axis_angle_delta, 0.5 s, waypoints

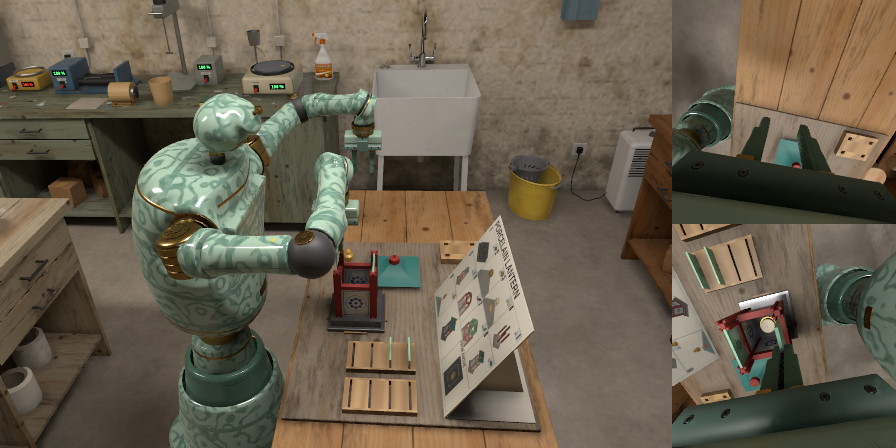R 375 -27 1056, 0 1 -100, -100 -6 -1, 3. L 393 387 1065, -1 1 -100, 100 6 -1, 39. Base. Camera 581 -1159 1839, -15 83 -53, 99 15 -4

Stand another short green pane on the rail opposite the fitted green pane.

right position: 0.0 -0.1 -1.9; gripper: 0.0
left position: 0.0 0.0 0.0
